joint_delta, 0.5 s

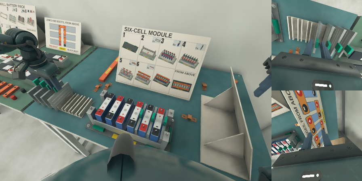R joints 97 93 -75 124 -78 108 -117, 302 -400 232, 0 0 -100, -49 -87 0, 33. L joints 110 50 -122 88 -76 73 7, 510 316 114, 1 -1 -100, 43 90 0, 27. Torso joints 404. Base. Head -5 47. Camera 108 -6 492, 68 -6 -73, -8 -100 0

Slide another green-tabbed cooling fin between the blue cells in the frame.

L490500498500494490502500 B500500500
